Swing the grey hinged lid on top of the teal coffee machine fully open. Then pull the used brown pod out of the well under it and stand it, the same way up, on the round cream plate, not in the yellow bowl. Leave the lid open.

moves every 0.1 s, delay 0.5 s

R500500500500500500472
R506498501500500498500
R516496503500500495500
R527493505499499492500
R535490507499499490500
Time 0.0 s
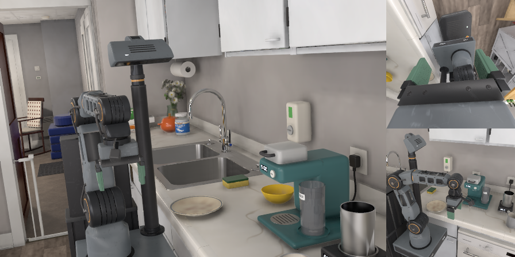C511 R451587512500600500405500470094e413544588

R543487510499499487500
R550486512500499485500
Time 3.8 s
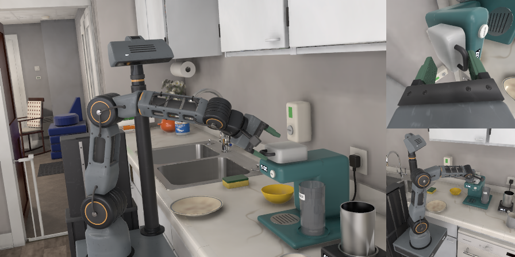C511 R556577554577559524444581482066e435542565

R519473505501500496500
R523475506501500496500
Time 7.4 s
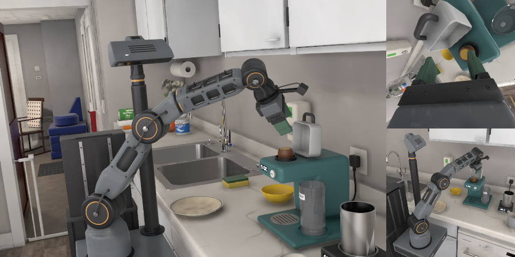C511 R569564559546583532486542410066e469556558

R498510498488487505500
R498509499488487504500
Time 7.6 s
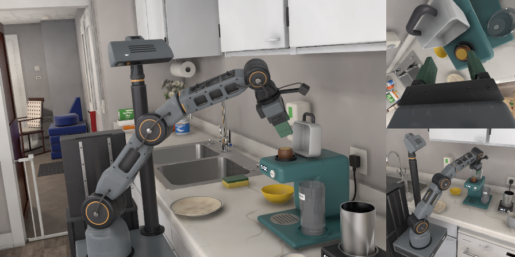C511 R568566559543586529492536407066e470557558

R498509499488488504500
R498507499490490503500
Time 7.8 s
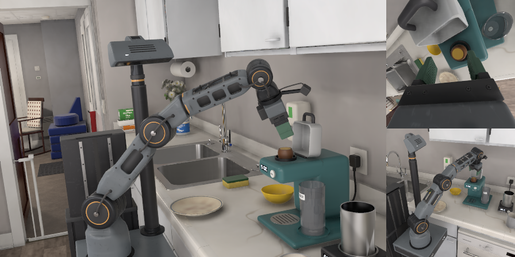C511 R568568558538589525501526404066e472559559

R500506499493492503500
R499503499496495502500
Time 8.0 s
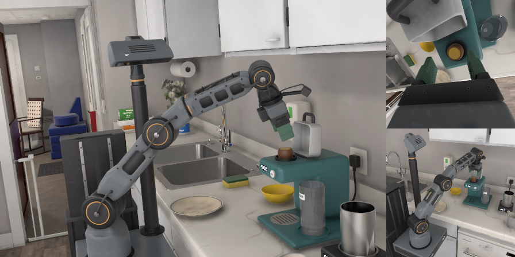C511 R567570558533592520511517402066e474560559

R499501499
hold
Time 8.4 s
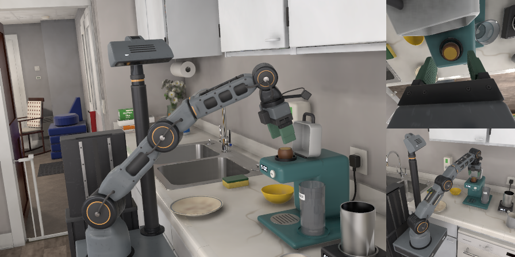C511 R566574557525596509529501404066e478564561

R504515504
R505519504
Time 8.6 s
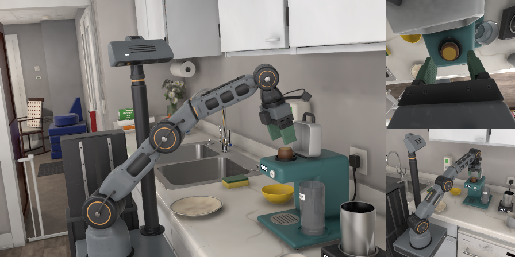C511 R566574557524597508530500405066e479564561

R505520503
R504517502
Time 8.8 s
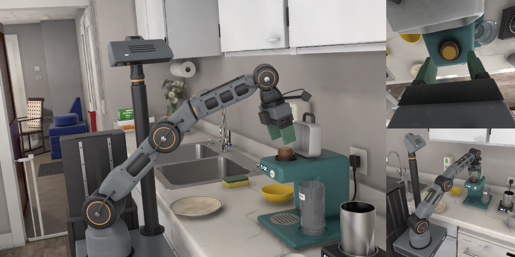C511 R566574557524597508530500405066e478564561

R503512501
R502506500
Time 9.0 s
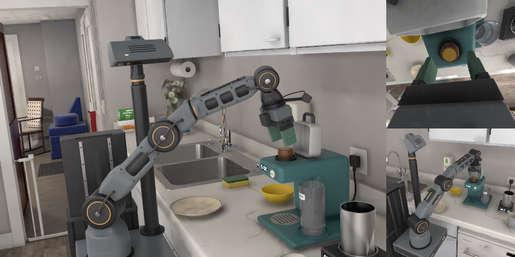C511 R567577558524597508530500405066e478563562

hold
hold
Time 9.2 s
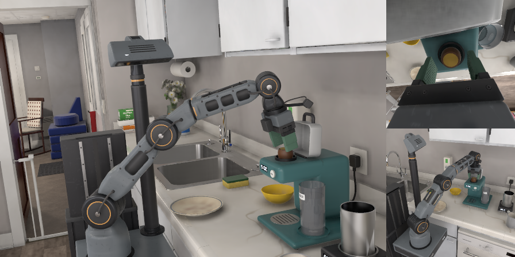C511 R568581558524597508530500405066e476562562

hold
R500500500500500500474
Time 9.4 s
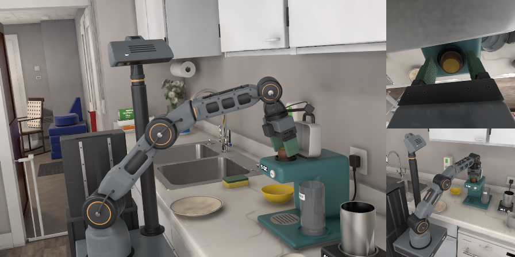C511 R569585559525597508530500405066e475561563

hold
hold
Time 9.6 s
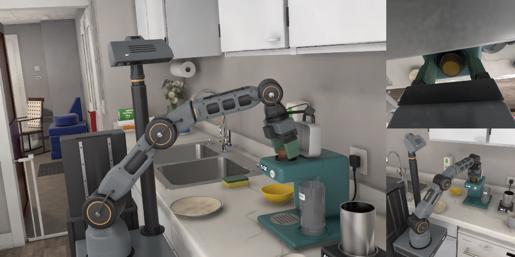C511 R569586559524597508530500405066e475561563

hold
hold
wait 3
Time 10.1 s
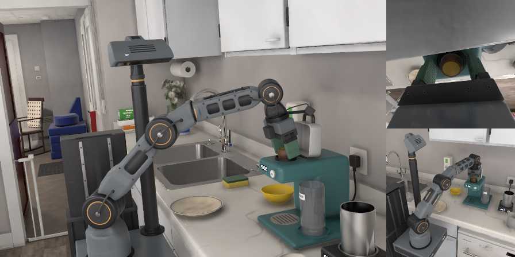C511 R569586559524597508530500405064e476561563

R499495500500500500494
R499488500
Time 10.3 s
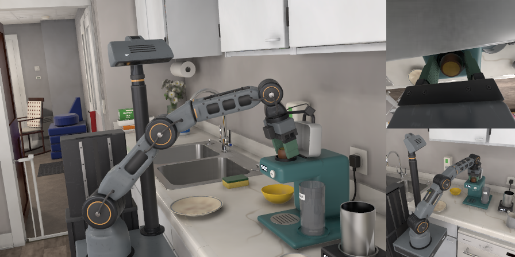C511 R569586559524597508530500405050e476561563

R495485501
R487487502
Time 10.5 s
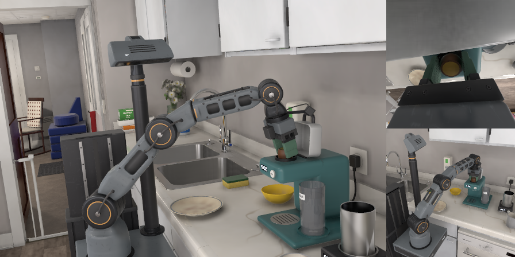C511 R569586559524597508530500405045e476561563

R478490505500499500500
R470494507
R464500512500499500500
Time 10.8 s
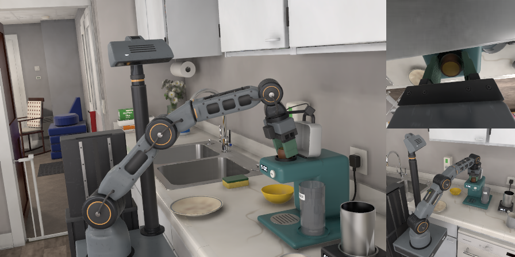C511 R569584559524597508530500405045e476562562

R460505520500498500500
R459508527500497500500
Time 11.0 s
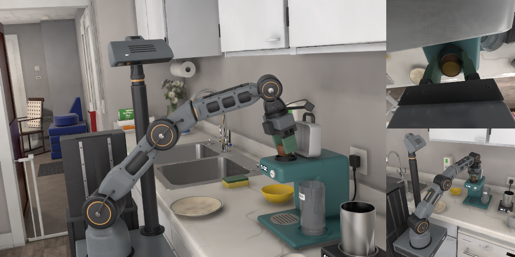C511 R568581559524597508530500405044e474560563

R461512530500497501500
R461514532500497501500
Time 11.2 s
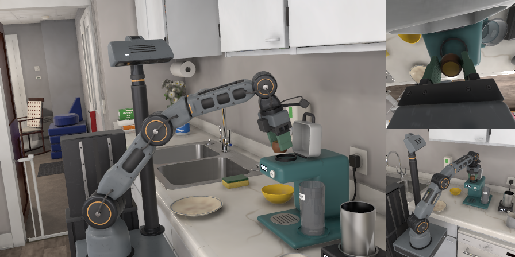C511 R564580560525597508531500405044e471557563

R461513533500497501500
R461513533500497501500
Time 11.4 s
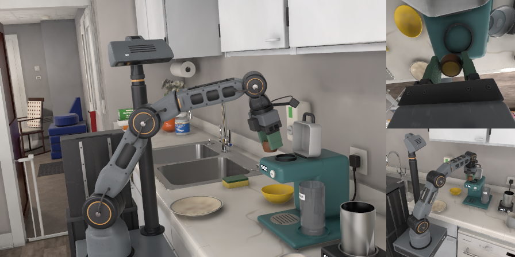C511 R556580562525597508531500405044e461551565

R462514533501497500500
R462513532501497500500
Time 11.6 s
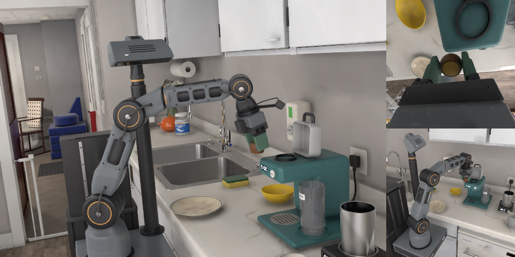C511 R547581567525596509533500406044e450545567

R461513533500497501500
R464518531500497501500
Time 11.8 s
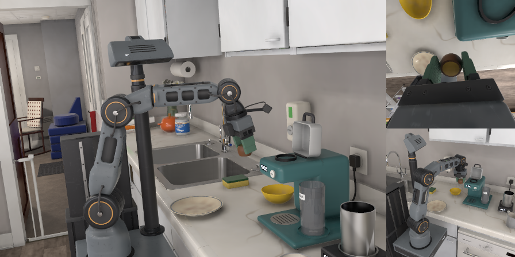C511 R538584574525596509535500406044e440543568

R467526529
R472535524501498501500
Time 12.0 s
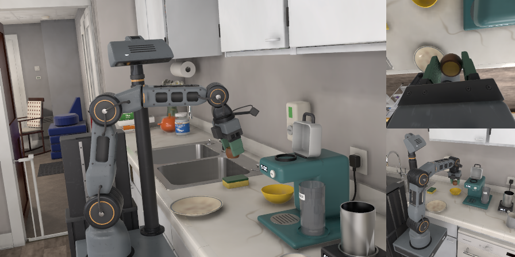C511 R526588583524597509538499407044e428541568

R479541519
R485546514500498500500
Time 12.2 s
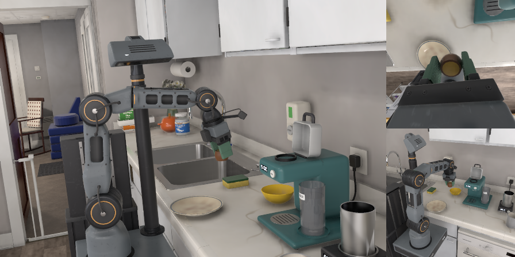C511 R520590588525596510539500408044e424541568

R488547510
R491544507
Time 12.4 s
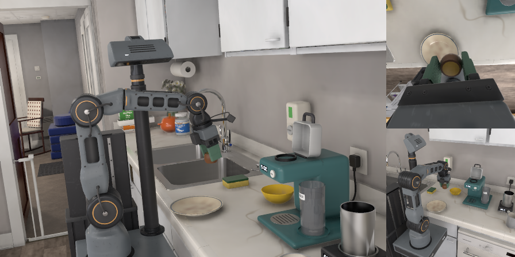C511 R511594594524597510541499409044e418541566

R495539505
R497532503500499500500
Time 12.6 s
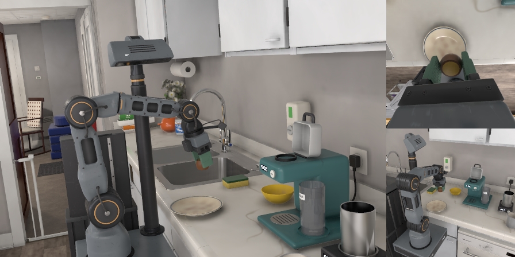C511 R503604601523597511543500410044e414541564

R497523501
R498515500
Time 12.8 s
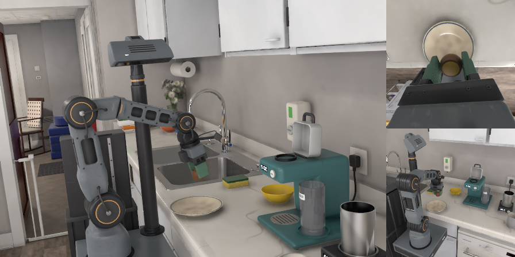C511 R501612603523597511544500410044e414541564

hold
R500501500
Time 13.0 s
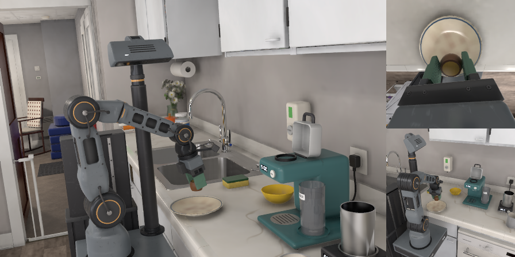C511 R498622604523597511544500410044e416541564

hold
hold
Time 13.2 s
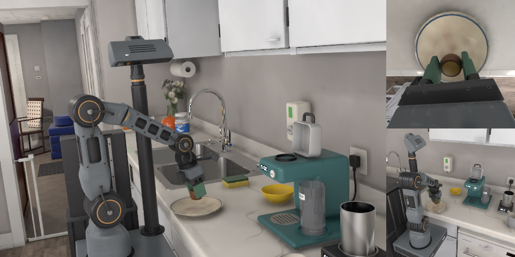C511 R497631605523597511545500411044e420541566

R500501500
R500503500
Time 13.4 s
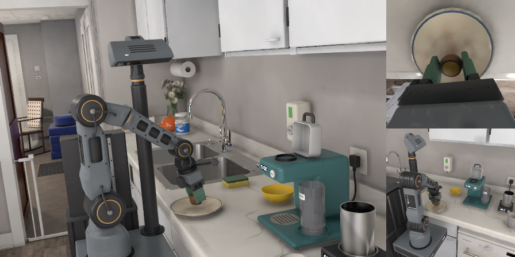C511 R497633605523597511545500411044e421541567

R500505500
R500506500
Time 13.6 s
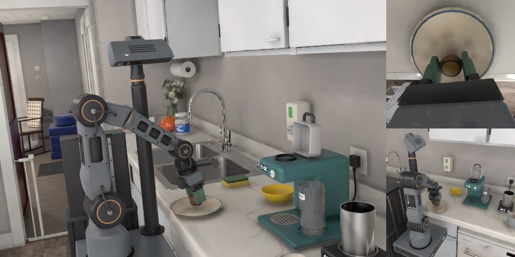C511 R497633605523597511545500411044e421541567

R500506500
R500505500
R500504500
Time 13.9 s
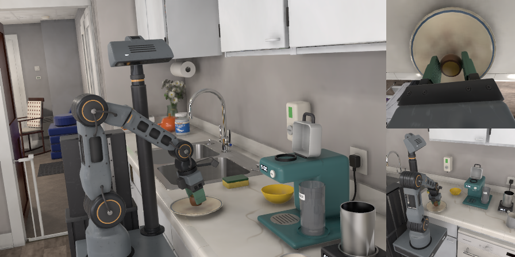C511 R497634605523597511545500411044e421541567

R500504500
R500504500
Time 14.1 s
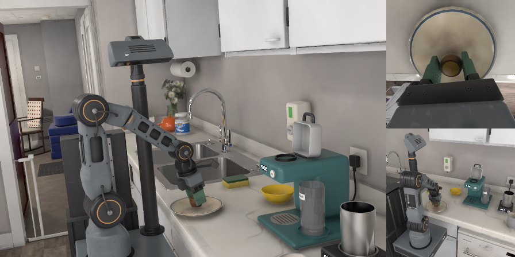C511 R497635605523597511545500411044e422541567

R500504500
R499504500
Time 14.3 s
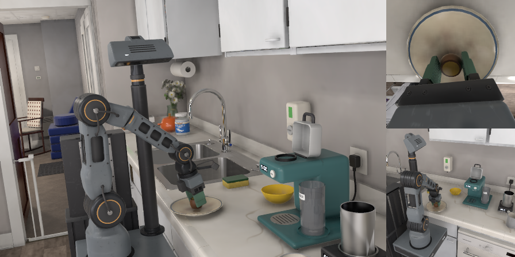C511 R497637605523597511545500411044e423541568

R500500500
hold
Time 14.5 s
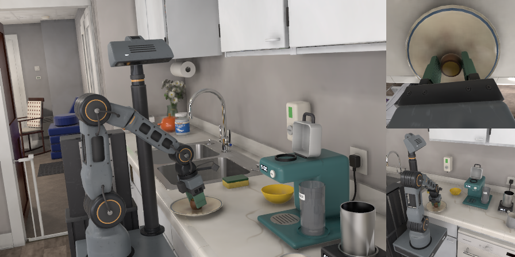C511 R497637605523597511545500411044e423541568

R500500500
hold
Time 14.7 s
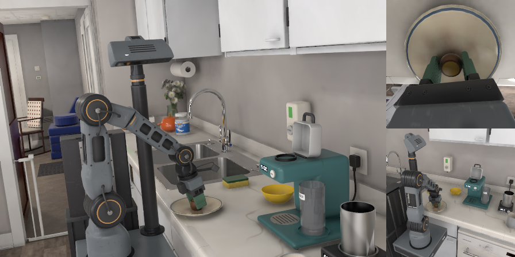C511 R497638605523597511545500411044e424541568

hold
hold
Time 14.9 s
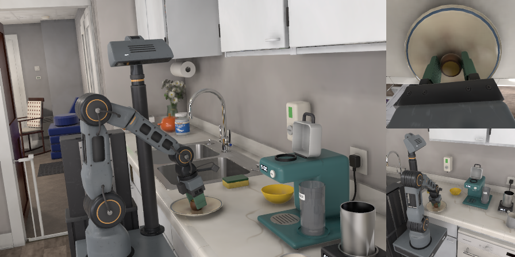C511 R497638605524596512545500411044e424541568

R500500500500500500520
hold
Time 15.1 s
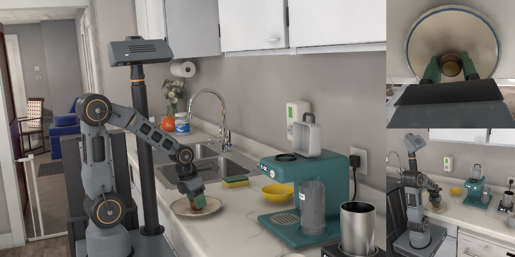C511 R497638605523597511545500411044e424541568

hold
hold
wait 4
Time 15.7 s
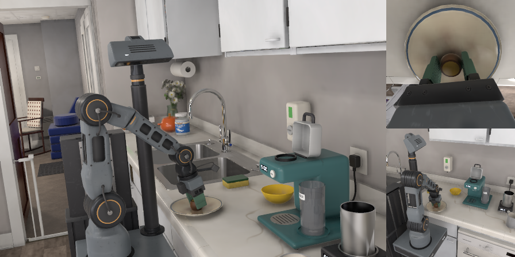C511 R497638605523597511545500411045e424541568

R499494499
R499485499
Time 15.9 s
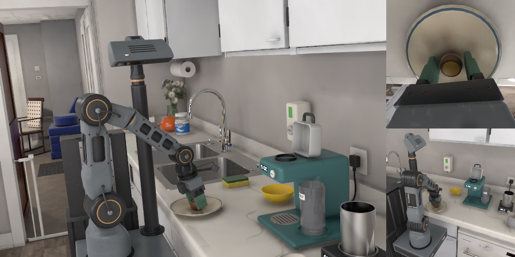C511 R497638605523597511545500411063e424541568

R498475499
R496467499
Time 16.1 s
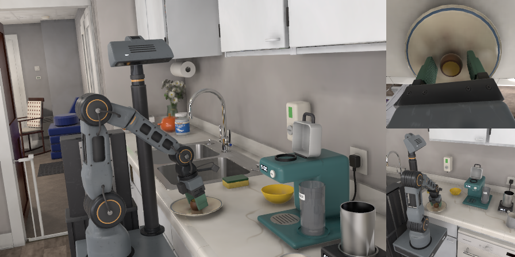C511 R497638605523597511545500411064e424541568

R493464497
R490466495
R489471495
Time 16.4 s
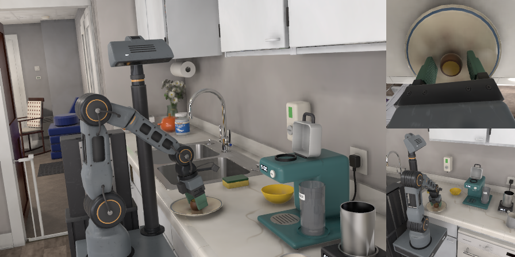C511 R497636605523597511545500411064e421541567

R490476496
R494484497
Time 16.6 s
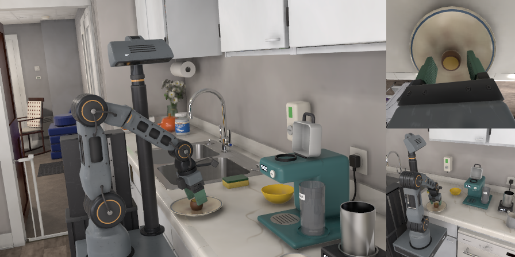C511 R497630605523597511545500411064e417541565

R498493499
hold
